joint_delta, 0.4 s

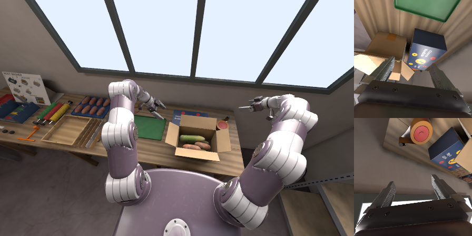R joints 32 46 26 48 -130 -56 76, 627 -378 319, 53 42 -74, -67 74 -6, 94. L joints 15 51 12 73 -139 -60 51, 545 190 245, 2 -58 -82, 100 4 0, 94. Torso joints 837. Base. Head 8 53. Camera 19 10 905, 60 8 -80, 14 -99 0

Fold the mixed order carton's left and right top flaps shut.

R490593458440393351358500 L501516494483482483493500
